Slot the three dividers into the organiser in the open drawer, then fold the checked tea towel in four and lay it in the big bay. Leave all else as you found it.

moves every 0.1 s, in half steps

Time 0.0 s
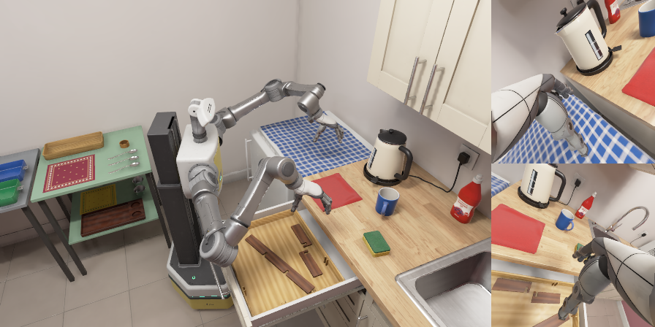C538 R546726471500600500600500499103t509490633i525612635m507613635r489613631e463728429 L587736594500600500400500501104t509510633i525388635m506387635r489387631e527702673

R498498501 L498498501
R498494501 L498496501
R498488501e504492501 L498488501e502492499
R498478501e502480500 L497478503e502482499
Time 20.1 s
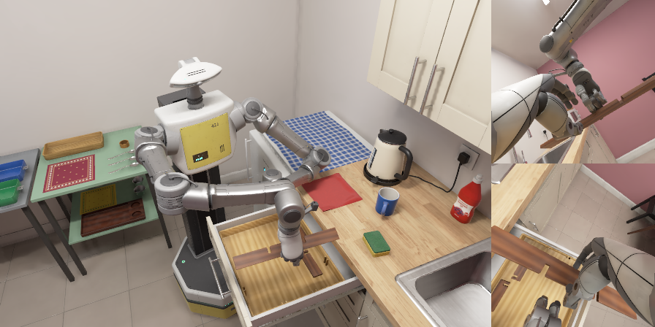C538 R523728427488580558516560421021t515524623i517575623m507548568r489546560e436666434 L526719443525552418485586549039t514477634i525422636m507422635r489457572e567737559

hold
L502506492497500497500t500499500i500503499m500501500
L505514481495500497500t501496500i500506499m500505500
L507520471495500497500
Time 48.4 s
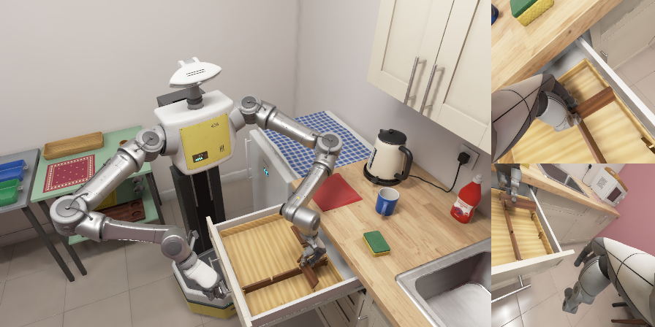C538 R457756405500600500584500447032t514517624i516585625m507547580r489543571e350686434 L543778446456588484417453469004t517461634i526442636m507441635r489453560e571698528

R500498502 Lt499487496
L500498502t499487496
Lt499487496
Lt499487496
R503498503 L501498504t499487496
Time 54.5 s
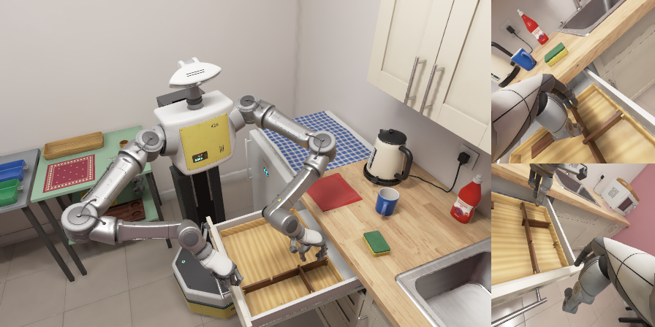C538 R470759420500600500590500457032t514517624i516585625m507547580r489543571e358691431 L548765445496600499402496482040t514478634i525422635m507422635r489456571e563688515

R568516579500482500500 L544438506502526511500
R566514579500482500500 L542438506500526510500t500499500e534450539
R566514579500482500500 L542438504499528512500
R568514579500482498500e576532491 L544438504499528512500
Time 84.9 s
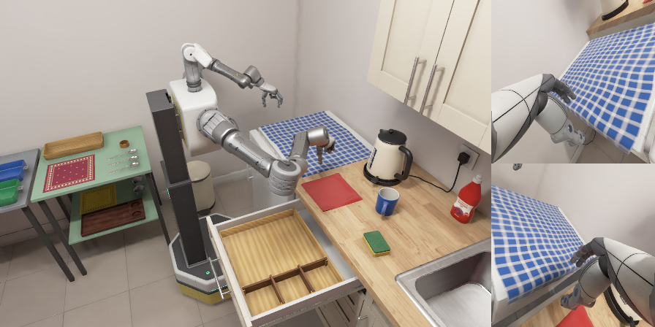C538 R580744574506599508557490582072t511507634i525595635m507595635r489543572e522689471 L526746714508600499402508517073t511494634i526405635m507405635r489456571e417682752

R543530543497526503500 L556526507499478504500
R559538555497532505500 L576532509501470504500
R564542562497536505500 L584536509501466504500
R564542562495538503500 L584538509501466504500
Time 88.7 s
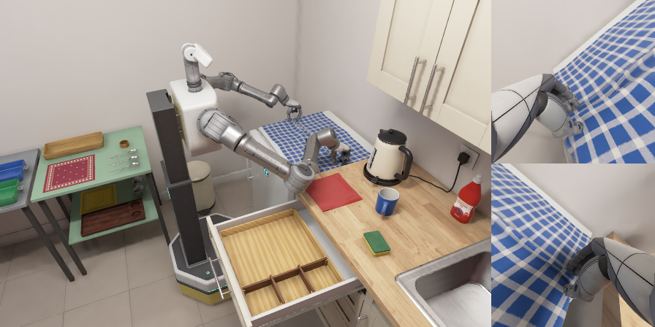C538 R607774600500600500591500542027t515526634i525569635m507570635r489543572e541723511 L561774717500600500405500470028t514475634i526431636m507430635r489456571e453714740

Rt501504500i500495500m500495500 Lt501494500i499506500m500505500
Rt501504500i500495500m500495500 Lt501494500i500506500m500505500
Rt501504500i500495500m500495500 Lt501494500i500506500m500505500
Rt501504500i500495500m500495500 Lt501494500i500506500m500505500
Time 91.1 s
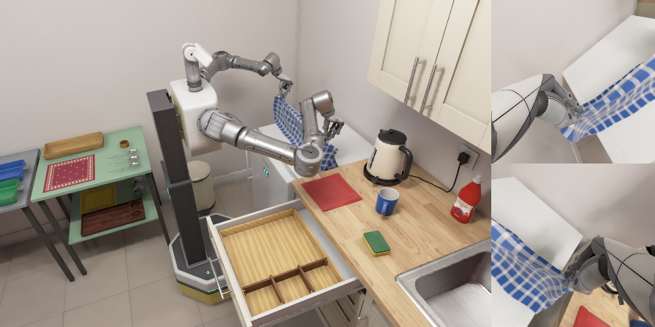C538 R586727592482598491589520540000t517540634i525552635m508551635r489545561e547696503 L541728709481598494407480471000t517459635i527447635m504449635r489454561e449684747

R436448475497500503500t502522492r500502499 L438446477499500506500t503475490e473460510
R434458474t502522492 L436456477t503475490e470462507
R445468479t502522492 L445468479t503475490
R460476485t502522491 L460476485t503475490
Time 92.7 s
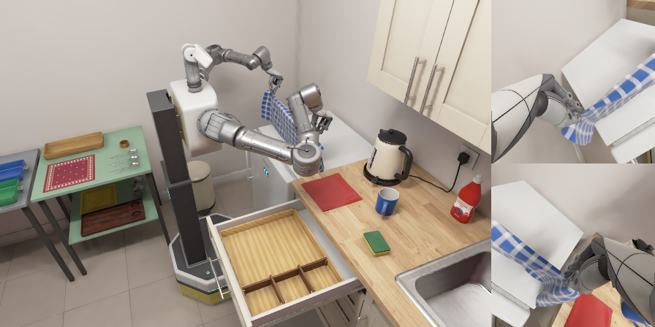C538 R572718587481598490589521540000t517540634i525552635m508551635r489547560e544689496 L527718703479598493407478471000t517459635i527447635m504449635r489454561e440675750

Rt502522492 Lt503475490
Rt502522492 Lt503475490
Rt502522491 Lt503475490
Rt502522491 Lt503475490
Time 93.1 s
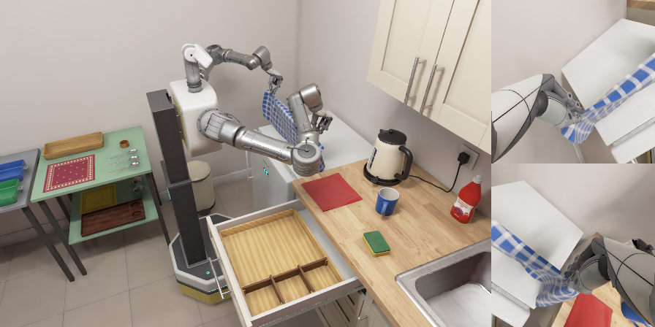C538 R572718587481598490589521540000t517540634i525552635m508551635r489547560e544689496 L527718703479598493407478471000t517459635i527447635m504449635r489454561e440675750

R499500498t502522491 L498500500t503475490
R500510500t502522491 L500510500t503475490
R504522501t502522491 L504522501t503475490
R513540505t502522492 L511538505500500498500t503475490
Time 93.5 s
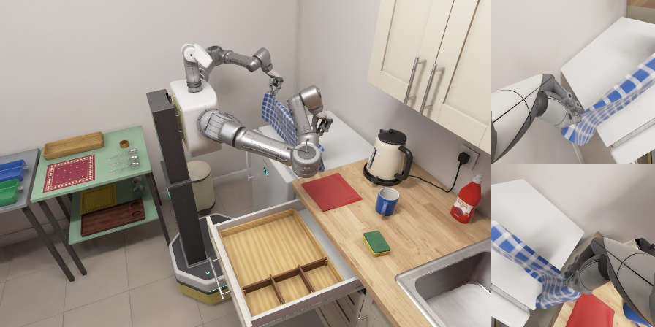C538 R573722587481598490589521540000t517540634i525552635m508551635r489547560e544691496 L528722704479598493407478471000t517459635i527447635m504449635r489454561e440677750

R522552509502500499500t502522492 L522552509501500496500t503475490
R538558515503500495500t502522492 L540558515501500494500t503475490
R551558518504500491500t502522491 L553558520504500491500t503475490
R559558522504500491500t502522491 L558556524505500489500t503475490
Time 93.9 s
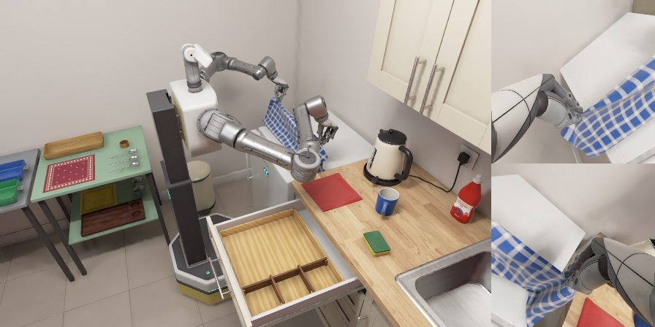C538 R583735591484598492590517541000t517540634i525552635m508551635r489547560e544699499 L538735708483598495406483470000t517459635i527447635m504449635r489454561e444685749

R562558523505500489500t502522491 L560556524503500488500t503475490
R562558523505500487500t502522491 L562556525503500488500t503475490
R562556525505500487500t502522491e503534530 L562558525505500487500t503475490
R562556525507500489500t502522492 L564556525505500487500t503475490
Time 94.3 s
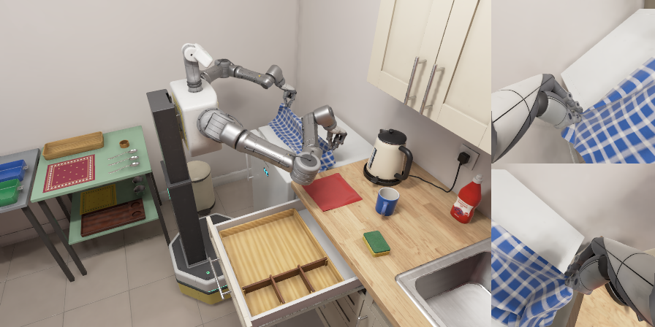C538 R598748597492600495591510541000t517540634i525552635m508551635r489547560e545707505 L552748713491600497405491470000t517459635i527447635m504449635r489454561e450695746

R562556523507500489500t502522492 L562556525505498487500t503475490
R562558523505500489500t502522492 L562556525503498488500t503475490
R561554522505500489500t502522491 L561554522503500488500t503475490e534538475
R553550520504500491500t502522491 L553550520504500491500t503475490
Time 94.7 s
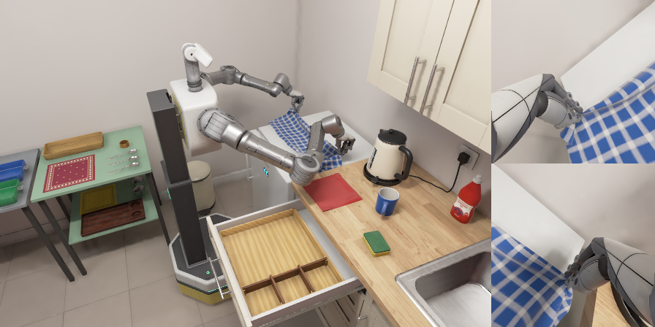C538 R612761602498600498591503542000t517540634i525552635m508551635r489547560e545714513 L567761718498600499405498470000t517459635i527447635m504449635r489454561e457704741

R545544517t502522491 L545544519t503475490
R542540516t502522491 L542542516501500496500t503475490
R538538515t502522492 L538538515t503475490
R530530511t502522492 L528530511t503475490
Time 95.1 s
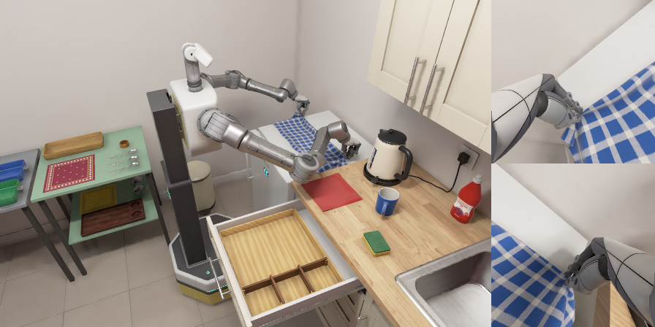C538 R621770605499600499591502542000t517540634i525552635m508551635r489547560e546719521 L576770722499600500405499470000t517459635i527447635m504449635r489454561e464710736

R519518506t502522492 L519518508t503475490
R507506504t502522491 L507506504t503475490
Rt502522491 L500498500t503475490
Rt502522491 Lt503475490
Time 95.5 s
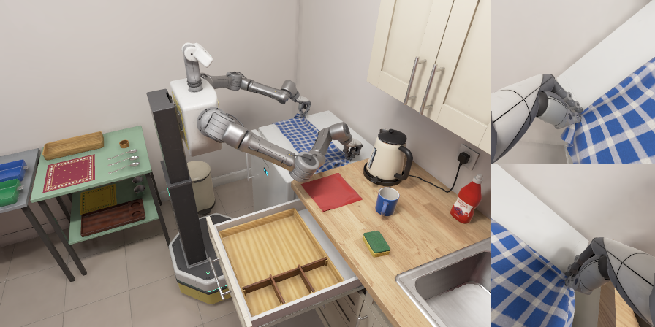C538 R623772606499600499591501542000t517540634i525552635m508551635r489547560e547720524 L578772723500600500405500470000t517459635i527447635m504449635r489454561e466712734

Rt502522492 Lt503475490
Rt502522492 Lt503475490
Rt502522492 Lt503475490
R500498500t502522491 L500498500t503475490
Rt502522491 Lt503475490
Rt502522491 Lt503475490
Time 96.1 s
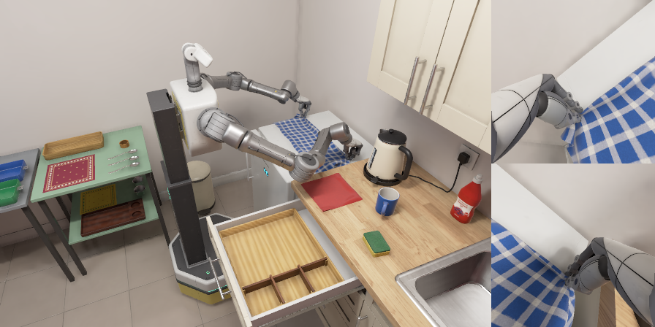C538 R623772606499600499591501542000t517540634i525552635m508551635r489547560e547720524 L578772723500600500405500470000t517459635i527447635m504449635r489454561e466712734

Rt502522491 Lt503475490
Rt502522492 Lt503475490
Rt502522492 Lt503475490
Rt502522492 Lt503475490
Rt502522492 Lt503475490
Rt501515494i499496498m499498497r500499501 Lt501483494i497505498m502504497r500500501
Rt498492500i502518503m500519502r500498505 Lt498507499i501485502m503482501r500502505
R498496500t495471500i502535502m500533502r500496508 L498496500t495529499i501464502m502461501r500503508
R498494500t494464500i501539500m499536501r500497508 L498494500t494536500i499461500m500465501r500501506
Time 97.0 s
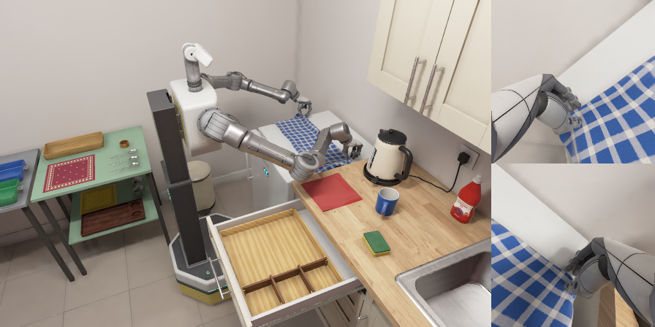C538 R623772606499600499591501542021t515532634i527569638m508569637r489544565e547720524 L578772723500600500405500470020t516467635i528432638m507431636r489456565e466712734

Rt496474499i499524498m499526499r500499506 L499494498t496527499i499479498m500474499r500500506
R499494498i498511498 L499494498i498489498
R499484498m500506499 L499484498
R498472500 L498472500
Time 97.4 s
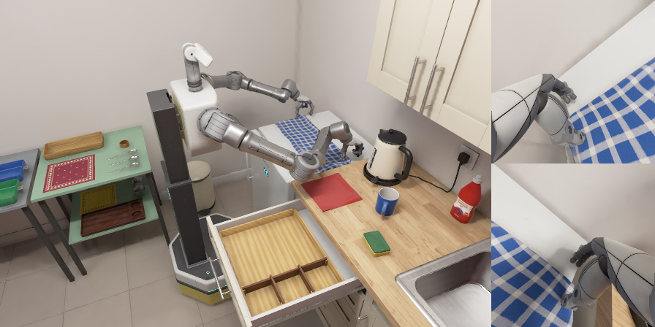C538 R623770606499600499591501542072t511506633i526595635m507595635r489543571e547719523 L578770723500600500405500470072t511493634i526405636m507405635r489456571e466711734

R495456503500498498500 L495456495500502500500
R492442506500494500500 L493442486500506500500
R486444524500480500500 L484444461500520500500e499466512
R476458542500464500500 L475458431500536500500e495468513
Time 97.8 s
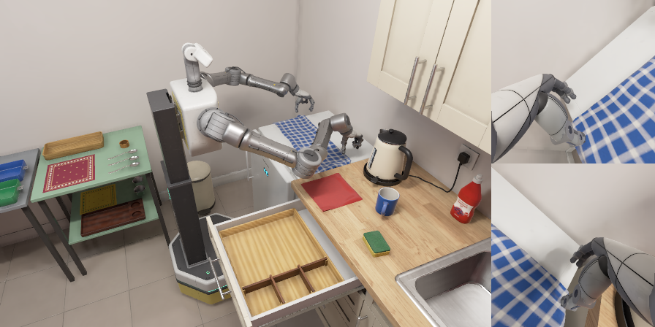C538 R621759610500600499586500552073t511506633i526595635m507596635r489543571e549714523 L576759717500600500402500480073t511494634i526405636m507405635r489456571e465705737

R471466555500456500500 L469466413500546500500
R468470560500450500500e516470526 L465472404500550502500
R465472562500448500500e518468531 L463474401500552502500
R466474560502448500500 L464474399498552501500
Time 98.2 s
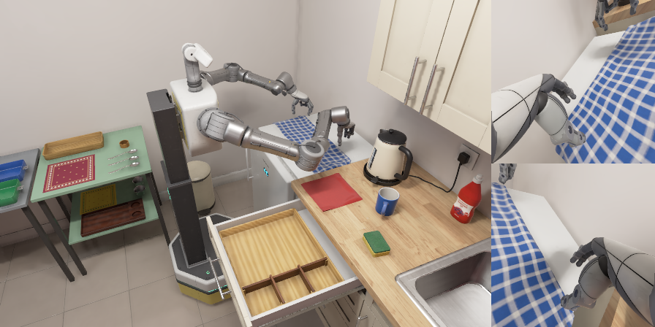C538 R614753624501600499560500580073t511506633i526595635m507596635r489543571e552708527 L569753696500600501402500518073t511494634i526405636m507405635r489456571e463700739

R465480562501448502500 L464480399498552501500
R467488562500450502500 L464490399498552500500
R467494562500450500500 L464494399498554500500
R465496562502448500500 L464498399500554502500
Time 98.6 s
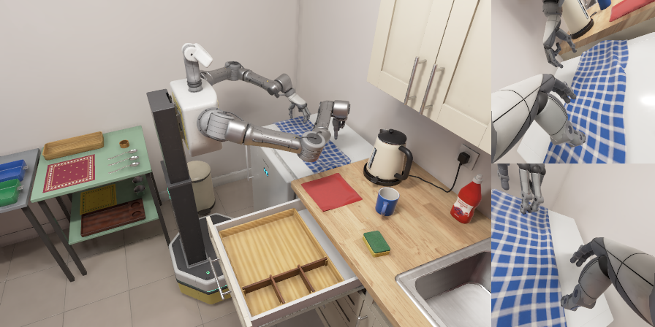C538 R608751636500600499530501595073t511506633i526595635m507596635r489543571e555704537 L562751677501600501414500551073t511494634i526405636m507405635r489456571e466697738

R465498562502448500500 L466500398500552502500
R467502562500450500500 L470504399498552501500
R469520565500452500500 L483520406498550501500
R468542567500454500500 L499542416498546501500
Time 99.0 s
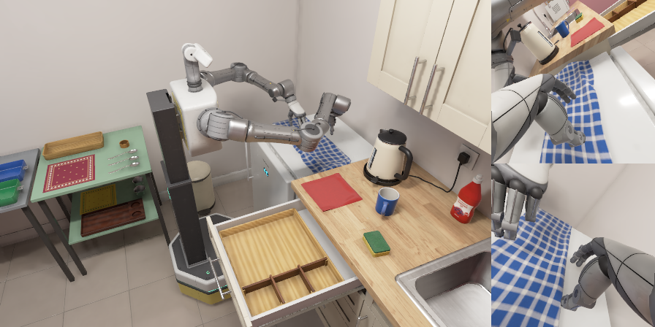C538 R600755652500600500487500599073t511506633i526595635m507596635r489543571e555703554 L556754654500600500443500582073t511494634i526405636m507405635r489456571e475697733

R473548555500464500500 L509550432500536500500
R480538541500474498500 L513540452500526500500e542520458
R487522522500486498500 L507522471500514500500e524510475
L499506487e511506488
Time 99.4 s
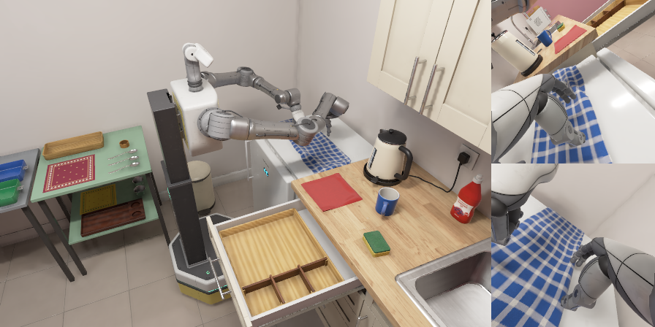C538 R597762660500600500471500596073t511506633i526595635m507596635r489543571e552705569 L559762645499600500457499590073t511494634i526405636m507405635r489456571e483701725

Le503502497
hold
hold
hold
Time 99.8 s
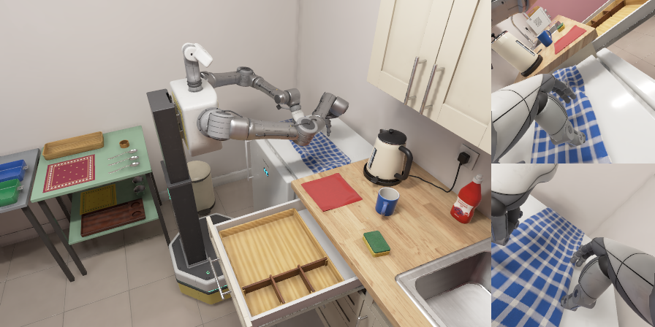C538 R597762660500600500471500596073t511506633i526595635m507596635r489543571e552705569 L558762645500600500457499590073t511494634i526405636m507405635r489456571e483701725

hold
hold
hold
R497512495t501505500i500498500m500498500 L500512500500504500500t501496501i500501500m500502500
R495526495500502500500t501507500i500495500m500495500 L501528504498508500500t501493501i500503500m500505500
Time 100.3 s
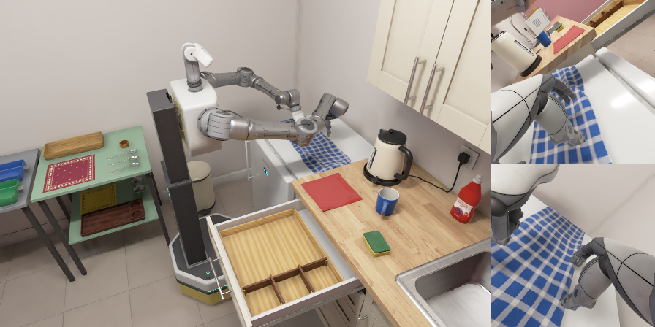C538 R597763660500600500471500596072t511507633i526595635m507595635r489543571e552705569 L558763645500600500458500591072t511493634i526405636m507405635r489456571e483702724

R495538495t501507500i500495500 L501540504498508500500t501494500
R497542495502502500500t501506500i500495500m500495500 L503544505500508498500i500504500m500505500
R497538495502502500500i500495500m500495500 L501540504500506498500t500497500i500504500m500505500
R497526495500502500500t501504500i500495500m500495500 L498528501t501497500i500504500m500505500
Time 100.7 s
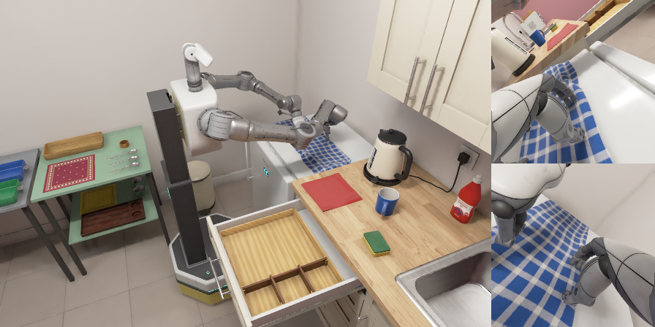C538 R597773659500600500473500596056t513515633i526587635m507588635r489543571e550710570 L559773647500600499464501593059t513486634i526410636m507412635r489456571e483707723

R497512497t501503501i500495500m500495500 L496514499t501496500i500504500m500505500
R496504499t501504501i500495500m500495500 Lt501496500i500505500m500505500
Ri500495500m500495500 Lt501496500m500505500
Rt501504500i500495500m500495500 Lt501496500i500505500m500505500
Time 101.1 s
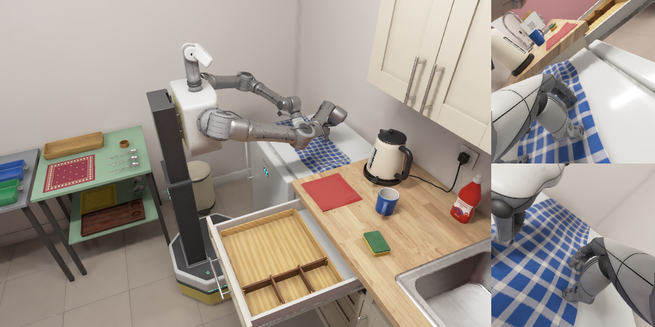C538 R597774659500600500473500596047t513519634i526582635m507583635r489543571e550711571 L559774646501600499464501593050t513482634i526414636m507418635r489456571e483708723

Rt501504500i500495500m500495500 Lt501496500i500506500m500505500
Rt501505500i500495500m500495500 Lt501496500m500505500
Rt501505500i500495500m500496500 Lt501496500i499506500m500505500
Rt501505500i500495500m500495500 L498502500t501496500i499506500m500505500
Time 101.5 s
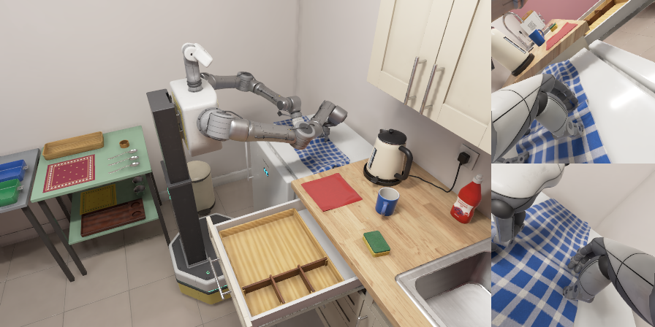C538 R597774659500600500473500596038t514523634i526576635m507577635r489543571e550711571 L559774646501600499464501593040t514477634i526419636m507424635r489456571e483708723

Rt501505500i500495500m500496500 Lt501496500i500507500m500505500
Rt501505500i500495500m500496500 Lt501496500i500507500m500505500
Rt501505500i500495500m500495500 Lt501496500i500507499m500505500
Rt501505500i500494500 Lt501496500i500507499m500505500
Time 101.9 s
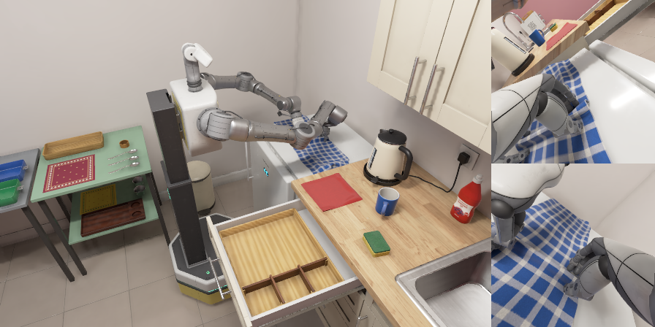C538 R597774659500600500473500596025t515528634i526570636m507571635r489543571e550711571 L559774646501600499464501593027t515472634i526427635m507431635r489456571e483708723

Rt501505500i500494500m500495500 Lt501496500i500506500m500505500
Rt501505500i500494500m500495500 Lt501496500i500505500m500505500
Rt501505500i500494500m500495500 Lt501496500i500505500m500505500
Rt501505500i500494500m500495500 Lt501496500i500506500m500505500
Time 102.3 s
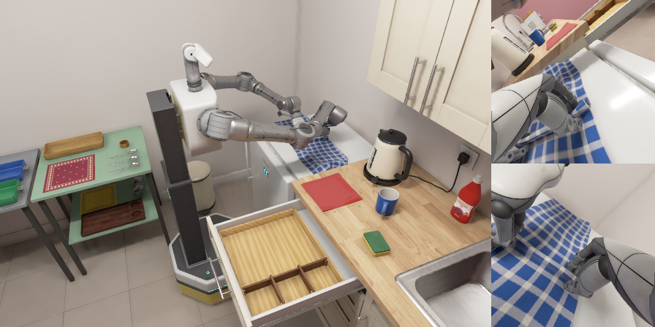C538 R597774659500600500473500596013t516534635i526562636m507564635r489543571e550711571 L559774646501600499464501593016t516468634i526434635m507438635r489456571e483708723

Rt501505500i500494500m500495500 Lt501496500i500505500m500505500
Rt501506500i500493499m500495500 Lt501496500i500506500m500505500
Rt501506500i500493499m500495500 Lt501496500i500506500m500505500
Rt501506500i500494499m500495500 Lt501496500i500506500m500506500
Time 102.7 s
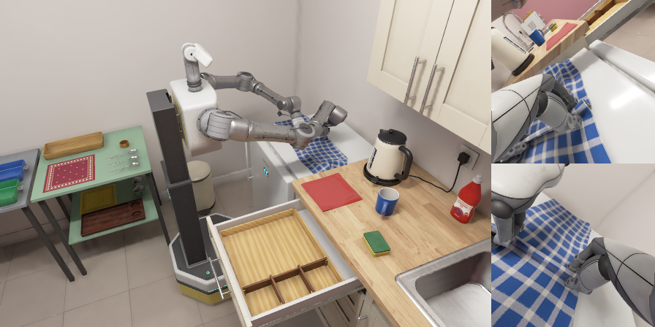C538 R597774659500600500473500596002t517539635i526556636m507559635r489543571e550711571 L559774646501600499464501593005t516464634i526440636m507444636r489456571e483708722

Rt501506500i499495499m500495500 L498502500t501495500i500506500m500506500
R497500497t501503499m500494500 L498500500t501495500i500507499
R497490497i499496499m500494499 L498492500t501493500i499507499
R497478497t502511497i499496499m500496498 L498478500t501493498i499504499m499504498
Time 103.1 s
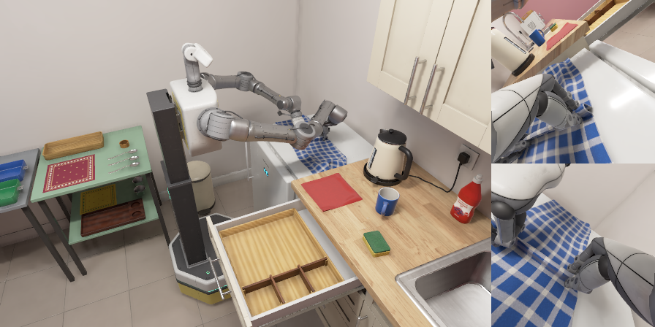C538 R597773659500600500473500596000t516538635i526554636m507555636r489543571e550711570 L559773647501600499464501593000t516463636i527446636m507447637r489456571e483708723

R497454497t502520495i497493498m499494496r500501498e510476494 L495454497t502484495i497507497m499508495r500500498
R493432496t503527491i496490496m499491494r500500497e513466487 L491432496t503476491i496511495m498512493r500500497
R487412493t503528489i496488495m498489493r500500497e517460481 L489412495t503474490i496512495m498512493r500500497
R483400492t503528489r500500497 L485400494t503474490r500500497e506442512
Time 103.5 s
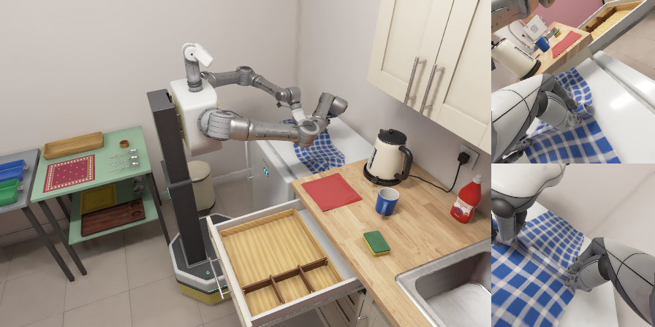C538 R595757658500600500473500596000t517540636i526554635m506555635r489543568e553704565 L558757646501600500464501593000t517461635i526446636m507448636r489456568e483701725

R483392494t503528489r500500497 L483396494500500502500t503475491r500500497e506440510
R485392494t503528489r500500497 L483394492t503475491r500500497e504444507
R485390494t503528489m501490495r500501497 L483394494t503475491r500500497e503444507
R483390494t503527489r500501497 L483394494t503475491r500499497e501440506
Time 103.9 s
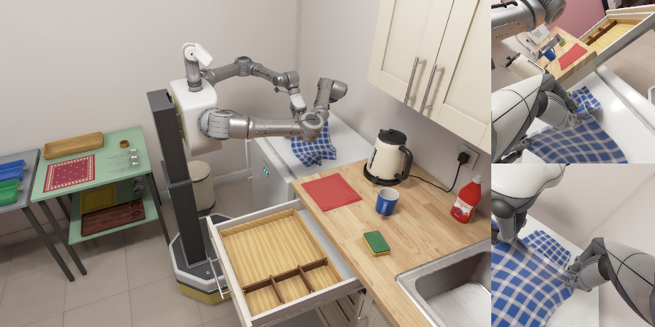C538 R592734657500600500473500596000t517540636i526554635m506555635r489544564e556693560 L555734645501600499464501593000t517461635i526446636m509448636r489456564e483687728

R483392492t503527489r500501497 L483394494t503475491r500499497
R485390492t503528490 L483394492t503475491r500499497
R481392494t503528490r500501498 L481396492t503475491
R477396493t503528489 L476400490t503475491r500499498
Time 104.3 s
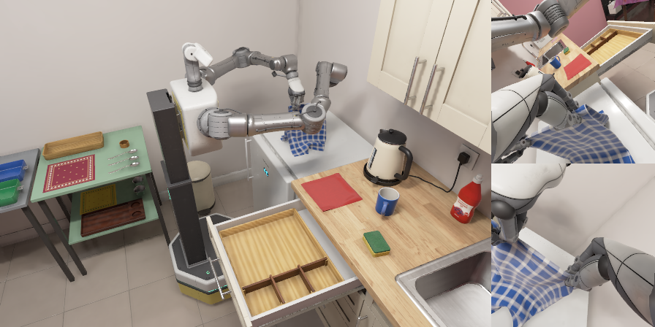C538 R588711656500600500473500596000t517540636i526554635m507555635r489545561e558682558 L551711644501600499464501593000t517461635i526446636m509448636r489455561e482674729

R468406488t503528489i496488495m498489494r500502499 L466408488t503475491
R457414484t503528489 L456416486t503475491e489450502
R451416480t503528489e500456484 L451420482t503475491e485450505
R449418482t503528489e499454485 L449420482t503475491e488452499
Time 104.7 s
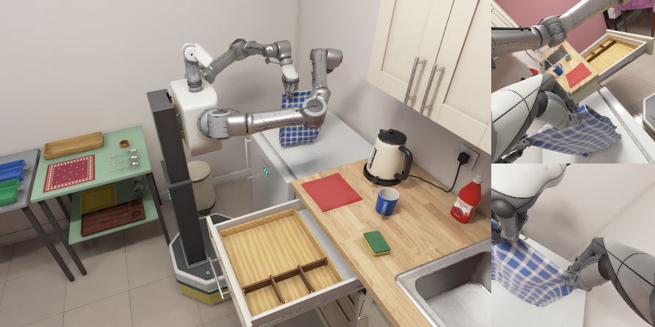C538 R581695654500600500473500596000t517540636i526554635m506555635r489547560e558673554 L543695641501600499464501593000t517461635i526446636m509448636r489454560e479662730

R451418482t503528489 L449420482t503475491
R453422483t503528489 L450424484t503475491
R460434487t503528489 L458438486t503475491
R470450489t503528489 L470454489t503475491
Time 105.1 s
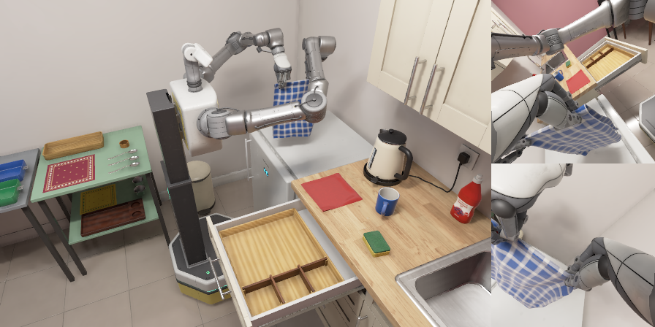C538 R570678650500600500473500596000t517540636i526554635m506555635r489547560e558664550 L532678638501600499464501593000t517461635i526446636m509448636r489454560e476653730

R483474494t503528489 L483474492t503475491
Rt503528489 Lt503475491
R500498498t503528489 Lt503475491
Rt503528489 L498500500t503475491
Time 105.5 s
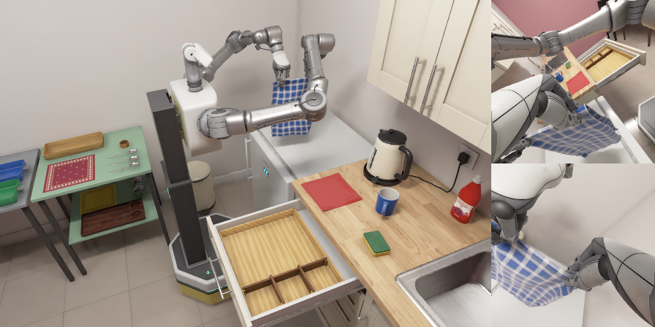C538 R569676650500600500473500596000t517540636i526554635m506555635r489547560e557662550 L531676637500600499464501593000t517461635i526446636m509448636r489454560e476651730

Rt503528489 Lt503475491
Rt503528489 Lt503475491
Rt503528489 Lt503475491
Rt503528489 Lt503475491
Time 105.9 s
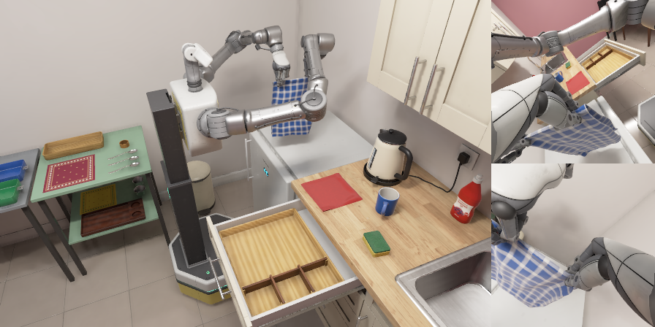C538 R569676649500600500473500596000t517540636i526554635m506555635r489547560e557662550 L531676637500600499464501593000t517461635i526446636m509448636r489454560e476651730

Rt503528489 Lt503475491
Rt503528489 Lt503475491 B500500499
Rt503528489 Lt503475491 B500500494
Rt503528489 Lt503475491 B500500486
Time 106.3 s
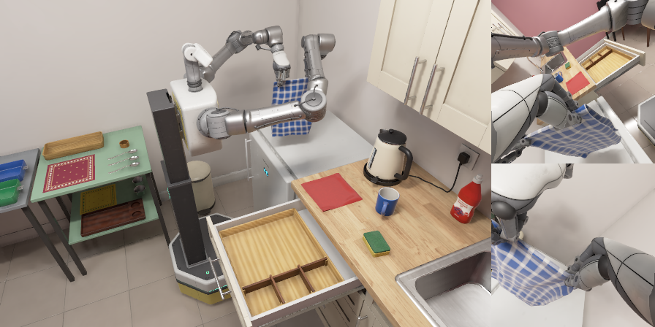C538 R569676648500600500474500597000t517540636i526554635m506555635r489547560e557662549 L532676636500600499465501594000t517461635i526446636m509448636r489454560e477651729

R499498498t503528489 Lt503475491 B501500477
Rt503528489 Lt503475491 B501500469
Rt503528489 Lt503475491 B501500462
Rt503528489 Lt503475491 B501501455
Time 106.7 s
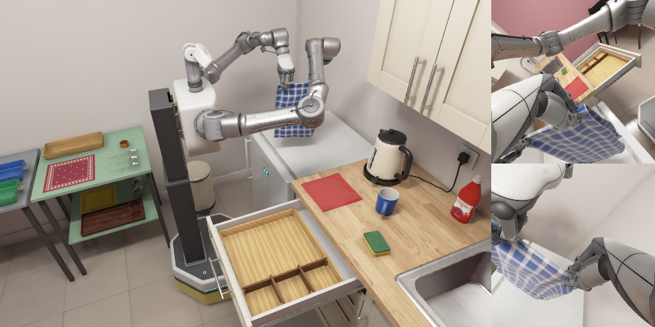C538 R575676632500600500484500599000t517540636i526554635m506555635r489547560e553662537 L536676625500600499475501597000t517461635i526446636m509448636r489454560e489651724

Rt503528489 Lt503475491 B501501449
Rt503528489 Lt503475491 B501500443
Rt503528489 Lt503475491 B501500437
Rt503528489 Lt503475491 B502501432
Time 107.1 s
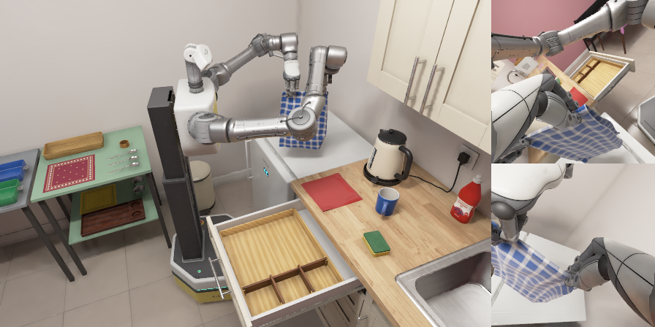C538 R580676604500600500503500600000t517541636i526554635m506555635r489547560e541662515 L540676603500600499493501600000t517461635i526446636m509447636r489454560e511651710

Rt503528489 Lt503475491 B502501428
Rt503528489 Lt503475491 B502500424
Rt503528489 Lt503475491 B502500421
Rt503528489 Lt503475491 B502501420
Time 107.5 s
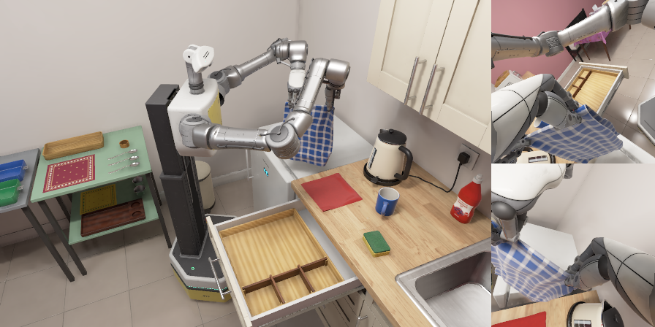C538 R579676567500600500526500597000t517541636i526554635m506554635r489547560e521662490 L540676575500600499517501599000t517461635i526446636m509447636r489454560e537651686

Rt503528489 L494498499498500500500t503475491 B502501419
Rt503528489 Lt503475491 B502500418
Rt503528489 Lt503475491 B502500419
Rt503528489 Lt503475491 B502500421
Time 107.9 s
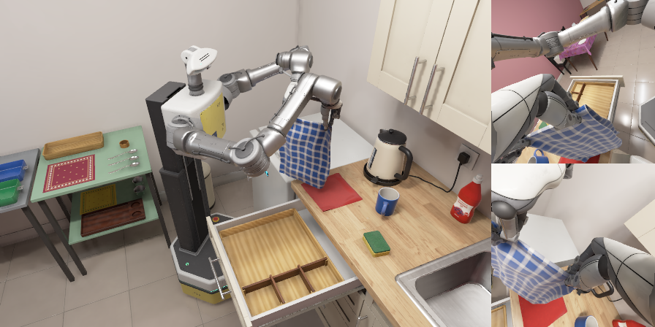C538 R570676533500600500547500588000t517541636i526554635m506554635r489547560e493662468 L534676550499600499538502593000t517461635i526446636m509447636r489454560e557651656

Rt503528489 Lt503475491 B502501422
Rt503528489 Lt503475491 B501501425
Rt503528489 Lt503475491 B501500429
Rt503528489 Lt503475491 B502500433
